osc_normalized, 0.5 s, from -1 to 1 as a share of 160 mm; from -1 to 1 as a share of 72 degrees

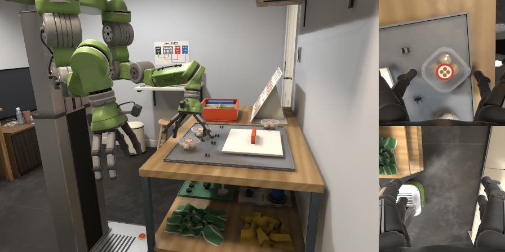R 417 -487 138, 18 0 -98, 3 -100 0, 126, tips 18 -74 147, 18 74 147, -18 74 147, -18 -74 147. L 483 -73 70, -5 -26 -97, -98 18 0, 126, tips 19 98 131, 18 -104 128, -18 -54 147, -18 69 146. Base. Camera 747 -1057 412, -24 93 -28, 97 25 -3

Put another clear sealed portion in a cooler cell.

[0.000, 0.000, 0.000, 0.000, 0.000, 0.000, -1.00, 0.000, 0.000, 0.000, 0.000, 0.000, 0.000, 0.000, 0.000, 0.000, 0.000, 0.000, 0.000, 0.002, 0.001, -0.066, 0.000, 0.000, 0.000, -1.00, 0.000, 0.000, 0.000, 0.000, 0.000, 0.000, 0.000, 0.000, 0.000, 0.000, 0.000, 0.000, 0.000, 0.000, 0.000]
